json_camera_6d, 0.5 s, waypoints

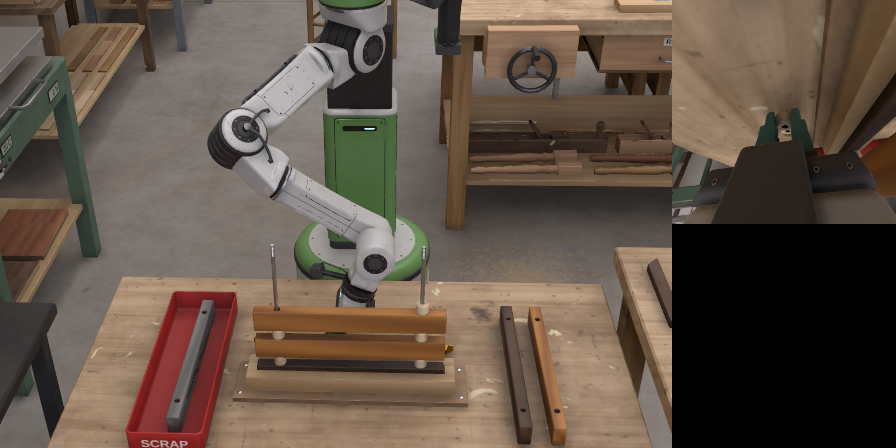R -6 231 1890, -37 78 51, -6 53 -85, 21. Base. Camera 1967, -2 -85 -53
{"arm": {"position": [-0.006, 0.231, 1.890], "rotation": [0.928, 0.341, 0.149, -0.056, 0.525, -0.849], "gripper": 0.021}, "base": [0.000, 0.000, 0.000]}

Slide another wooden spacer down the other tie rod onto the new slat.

{"arm": {"position": [-0.042, 0.073, 1.797], "rotation": [0.928, 0.341, 0.148, -0.058, 0.527, -0.848], "gripper": 0.000}, "base": [0.000, 0.000, 0.000]}
